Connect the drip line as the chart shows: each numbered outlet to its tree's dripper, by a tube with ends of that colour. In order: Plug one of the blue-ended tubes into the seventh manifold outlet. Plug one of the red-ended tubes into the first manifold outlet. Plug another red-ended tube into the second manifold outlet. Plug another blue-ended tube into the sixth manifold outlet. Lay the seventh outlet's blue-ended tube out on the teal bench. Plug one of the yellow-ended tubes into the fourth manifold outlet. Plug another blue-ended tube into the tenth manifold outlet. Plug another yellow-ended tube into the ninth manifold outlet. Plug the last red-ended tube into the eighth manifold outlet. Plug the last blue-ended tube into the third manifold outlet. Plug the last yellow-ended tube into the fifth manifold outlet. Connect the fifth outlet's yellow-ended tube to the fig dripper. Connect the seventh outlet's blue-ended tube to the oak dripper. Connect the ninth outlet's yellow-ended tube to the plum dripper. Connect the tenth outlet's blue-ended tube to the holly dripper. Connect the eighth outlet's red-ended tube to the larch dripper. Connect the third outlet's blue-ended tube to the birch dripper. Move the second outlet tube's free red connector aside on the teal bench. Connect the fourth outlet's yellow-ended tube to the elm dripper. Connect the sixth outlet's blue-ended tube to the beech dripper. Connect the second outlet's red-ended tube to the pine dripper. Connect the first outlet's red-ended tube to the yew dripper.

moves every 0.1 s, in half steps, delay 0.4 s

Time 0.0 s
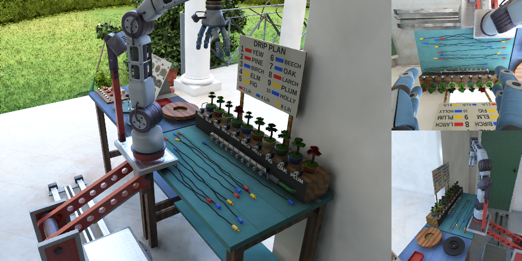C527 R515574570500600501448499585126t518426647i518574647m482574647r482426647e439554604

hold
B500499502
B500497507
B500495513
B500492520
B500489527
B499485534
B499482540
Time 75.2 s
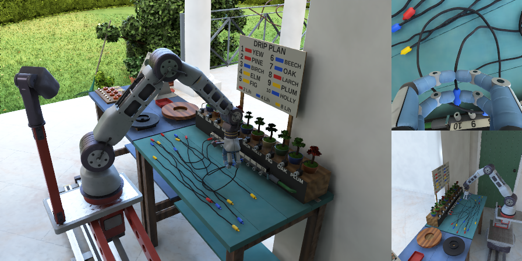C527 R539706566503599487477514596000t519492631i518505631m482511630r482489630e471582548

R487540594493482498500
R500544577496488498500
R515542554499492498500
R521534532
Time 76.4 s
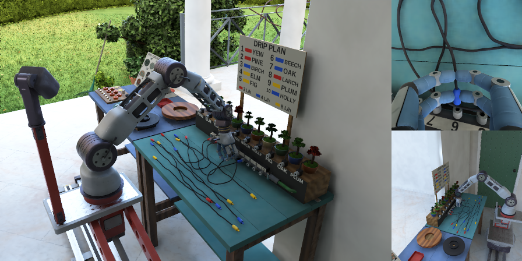C527 R540720599512597479450524583000t519492631i518505631m482511630r482489630e473597572

hold
hold
hold
hold
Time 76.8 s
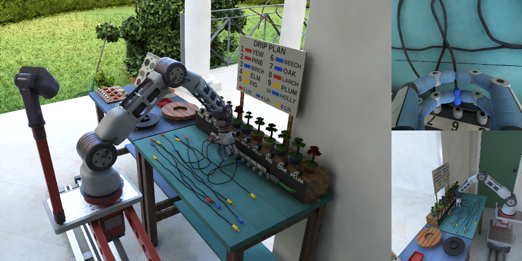C527 R540720599512597479450524583000t519492631i518505631m482511630r482489630e473597572

hold
R503502500502498499500
R503502500502494496500
R506502501502492493500
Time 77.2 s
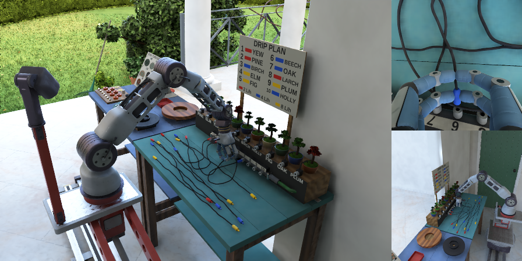C527 R540720599512597479450524583000t519492631i518505631m482511630r482489630e473597572

R510502503504490492500
R510504503504492495500
R510504503502496496500
R509504506
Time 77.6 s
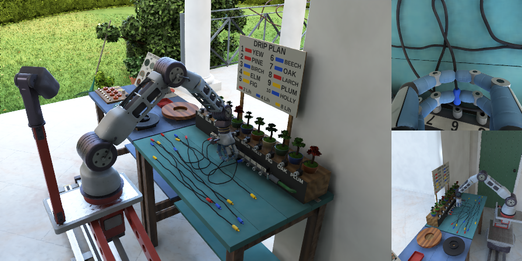C527 R540720599515597481448524582000t519492631i518505631m482511630r482489630e473597572

R506502505
hold
R504500502
hold
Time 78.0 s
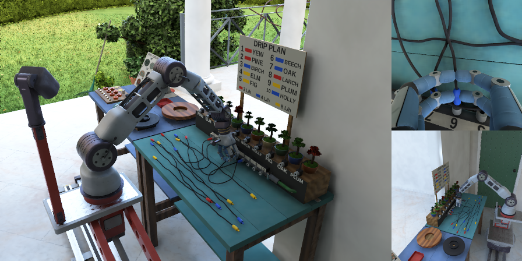C527 R543721600519597483445525580000t519492631i518505631m482511630r482489630e473596572

Rt500517487
hold
hold
hold
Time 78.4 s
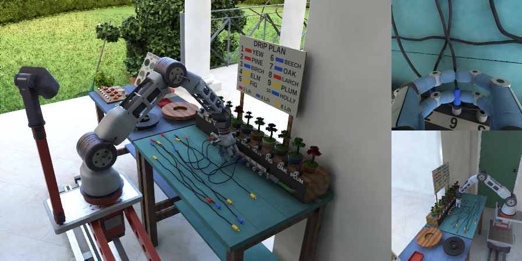C527 R543721600519597483445525580000t519492631i518505631m482511630r482489630e473597572

hold
hold
hold
R508500504
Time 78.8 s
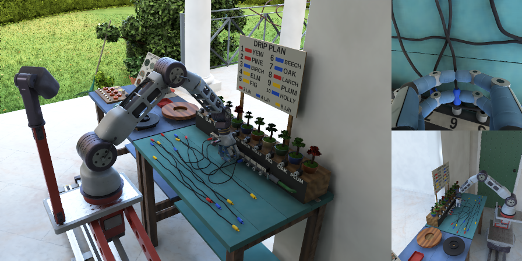C527 R543721600519597483445525580000t519492631i518505631m482511630r482489630e473597572

R513500508
R516498511
R517496513
R517496513502498499500
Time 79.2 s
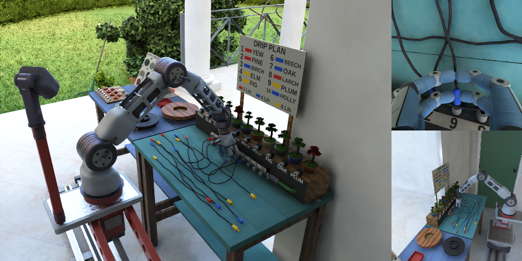C527 R543721600519597483445525580000t519492631i518505631m482511630r482489630e473597572

R517494513
hold
hold
hold
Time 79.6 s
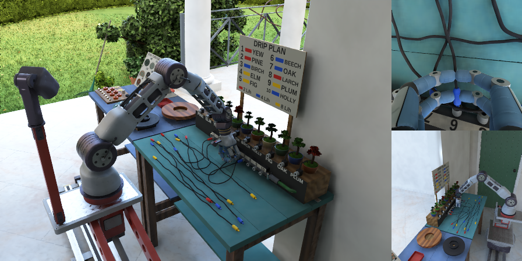C527 R544722600519597483445525580000t519492631i518505631m482510630r482489630e474598572

hold
hold
hold
hold
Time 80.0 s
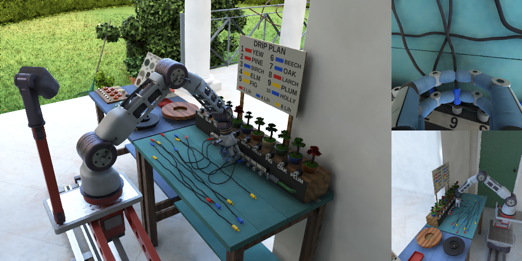C527 R545722601519597483445525580000t519492631i518505631m482510630r482489630e474599572

hold
R505496506
R501496504
hold
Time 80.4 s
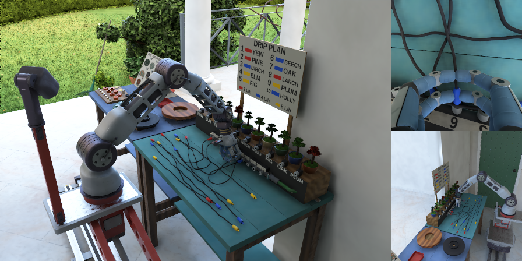C527 R545722601519597483445525580000t519492631i518505631m482510630r482489630e474599572

R502496503
hold
hold
Rt500515489i500478483m500480486r500521486
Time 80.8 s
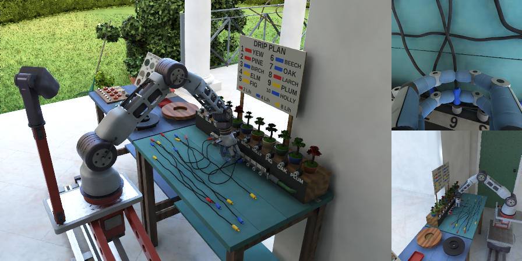C527 R544722601519597484445525580000t519492631i518505631m482510630r482489630e474598572

Rt500506494i500490491m500489493r500512493
Rt500496499i500506498m500502499r500499499
Rt500492499i500511499m500506500r500495500
Rt500491500i500512499m500507500r500494500
Rt500494501i500508501m500506501r500494501
Rt500498500m500502500r500495501
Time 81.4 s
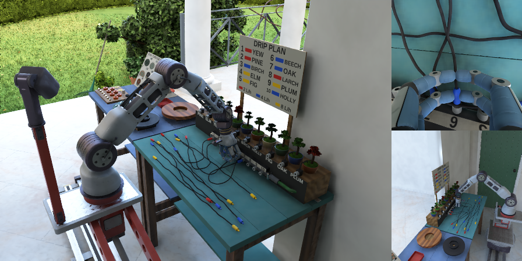C527 R544722601519597483445525580000t519491631i518506631m482510630r482489630e474598572

hold
Rt500501500
hold
Rr500499501
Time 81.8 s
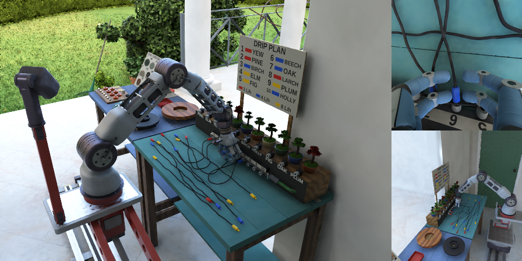C527 R545721601519597484445525580018t519483630i518517630m482517630r482484630e474598572

hold
Rr500500501
hold
Rr500501501
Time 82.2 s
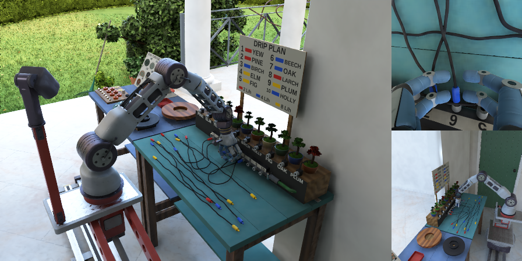C527 R545721601519597484445525580018t519483630i518517630m482517630r482482630e474598572

hold
Rr500501500
hold
hold
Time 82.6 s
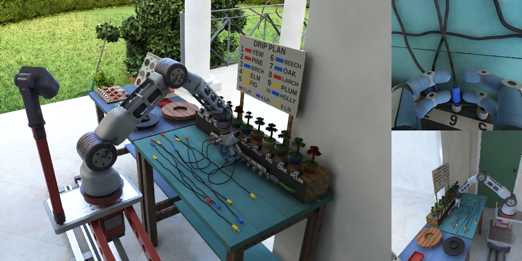C527 R545721601519597484445525580018t519483631i518517630m482517630r482482631e474598572

hold
R500500500497500500500
R500500500493500498500
R499502498488498494500
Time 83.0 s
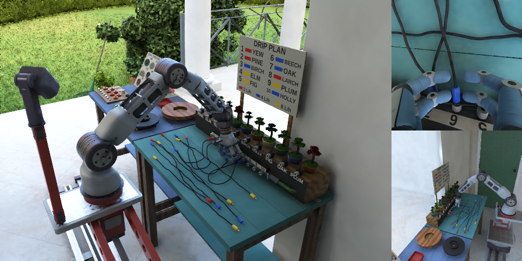C527 R545721601520597484445525580018t519483631i518517630m482517630r482483631e474598572

R500502497483498490500r500500499
R499502498480498490500r500500499
R499504498480498490500
R499504498484498492500
R500502500491498494500
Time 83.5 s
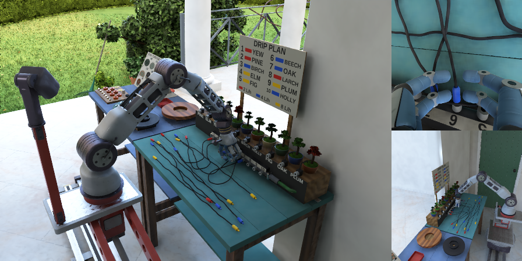C527 R545721601522595479445529578018t519483631i518517630m482517630r482483631e473599574

hold
R500500500497500500500r500500501
hold
R500500500
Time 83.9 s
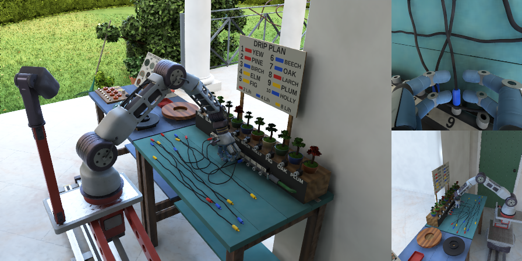C527 R545722600528590467446543572018t519483631i518517630m482517630r482484630e472601578

Rt500502500i500498500m500499500r500502500
Rt500505500i500495500m500495500r500505500
Rr500505500
Rt500504500i500495500m500495500r500505500
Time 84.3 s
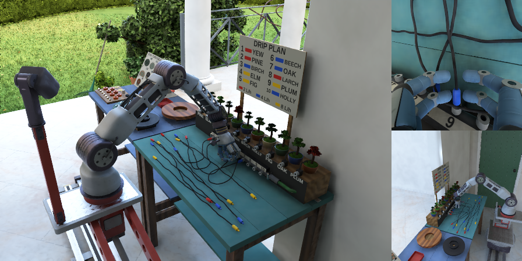C527 R545722600529589465447545571018t519483631i518517630m482517630r482484631e472602579

Rt500503500i500495500m500498500r500501499
Rt500503500i500495500m500501500r500500499
Rt500503500i500495500m500501500
Rt500504500i500495500
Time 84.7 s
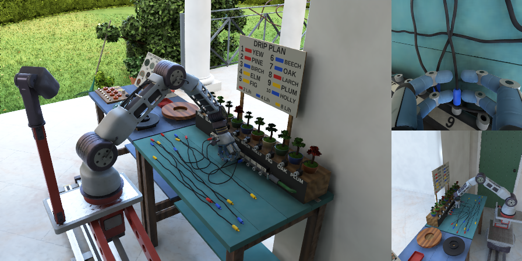C527 R545722600529589465447545571010t519487631i518513630m482514630r482487631e472602579

Rt500504500i500495500
Rt500504500i500494500
Rt500505499i500498499
Rt500507495i500490493m500490495r500509495
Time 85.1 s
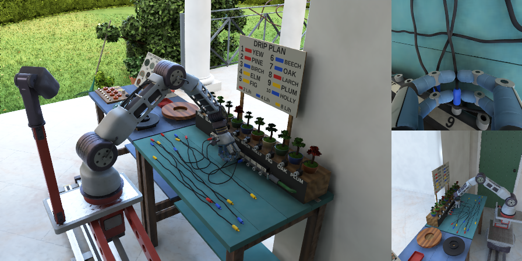C527 R545722600529589465447545571001t519491631i518508631m482514631r482487631e472602579

Rt500513489i500481485m500481489r500518489
Rt500517486i500474479m500476484r500524484
hold
hold
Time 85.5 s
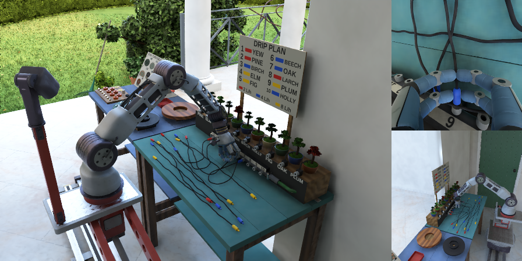C527 R545722600529589465447545571000t519492633i518507633m482514631r482487631e472602579

R498500501500504500500
R498498504500510503500
R498498504498514504500
R499498506498514504500
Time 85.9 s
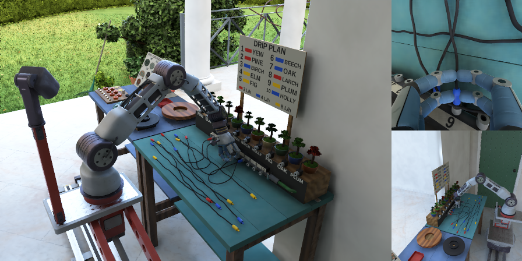C527 R545722600529589465447545571000t519494632i518507631m482511629r482489630e472602579

R503498508497510502500
R510498507
R513498508
R513498508
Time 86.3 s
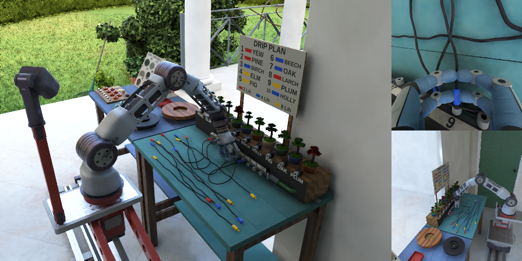C527 R544722601525589462451545575000t519494632i518507631m482511629r482489630e472603580

R512498509
hold
hold
hold
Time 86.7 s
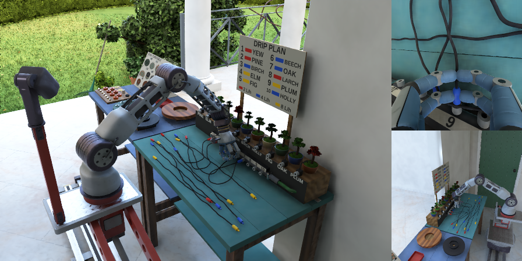C527 R545721601523589460453546575000t519494632i518507631m482511629r482489630e473606581

hold
hold
hold
hold
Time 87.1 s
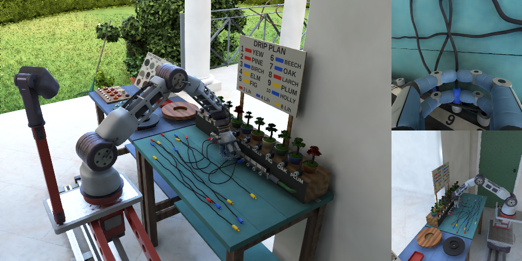C527 R545721602523589460453546575000t519494632i518507631m482511629r482489630e473606581

R503500500
R499500498
hold
R499500498
hold
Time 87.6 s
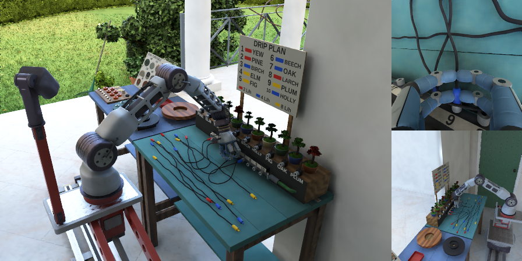C527 R545721602523589461453546575000t519494632i518507631m482511629r482489630e473606581

hold
Rt500514488i500477483m500480487r500520486
Rt500504494i500490491m500490494r500510493
Rt500492498i500506498m500503500r500497499
Rt500488500i500512499m500508501r500492501
Rt500488501i500514501m500509501r500492501
Rt500493501i500509502r500492502
